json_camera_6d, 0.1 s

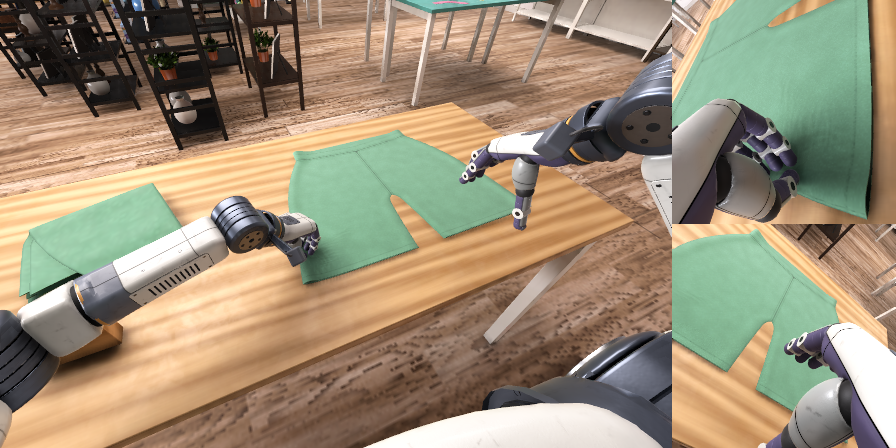R 249 -42 474, 0 69 73, -38 -67 63, 96, tips 15 -12 123, 21 106 124, 4 106 125, -13 107 122, -28 104 102. L -70 67 669, 4 64 77, -61 63 -49, 5, tips 16 -42 120, 21 -60 123, 4 -64 124, -12 -62 122, -28 -64 109. Base. Head -22 47. Camera 547, 0 -69 -73
{"right": {"position": [0.249, -0.042, 0.474], "rotation": [-0.924, 0.278, -0.261, -0.381, -0.673, 0.633], "gripper": 0.096, "thumb": [0.015, -0.012, 0.123], "index": [0.021, 0.106, 0.124], "middle": [0.004, 0.106, 0.125], "ring": [-0.013, 0.107, 0.122], "little": [-0.028, 0.104, 0.102]}, "left": {"position": [-0.070, 0.067, 0.669], "rotation": [0.794, 0.444, -0.416, -0.607, 0.625, -0.491], "gripper": 0.005, "thumb": [0.016, -0.042, 0.120], "index": [0.021, -0.060, 0.123], "middle": [0.004, -0.064, 0.124], "ring": [-0.012, -0.062, 0.122], "little": [-0.028, -0.064, 0.109]}, "base": [0.000, 0.000, 0.000], "head": [-0.391, 0.816]}

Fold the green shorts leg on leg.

{"right": {"position": [0.249, -0.042, 0.474], "rotation": [-0.924, 0.278, -0.261, -0.381, -0.673, 0.633], "gripper": 0.096, "thumb": [0.015, -0.012, 0.123], "index": [0.021, 0.106, 0.124], "middle": [0.004, 0.106, 0.125], "ring": [-0.013, 0.107, 0.122], "little": [-0.028, 0.104, 0.102]}, "left": {"position": [-0.070, 0.068, 0.669], "rotation": [0.794, 0.443, -0.417, -0.607, 0.624, -0.492], "gripper": 0.000, "thumb": [0.017, -0.050, 0.117], "index": [0.021, -0.055, 0.122], "middle": [0.004, -0.060, 0.123], "ring": [-0.012, -0.061, 0.122], "little": [-0.028, -0.062, 0.109]}, "base": [0.000, 0.000, 0.000], "head": [-0.391, 0.816]}
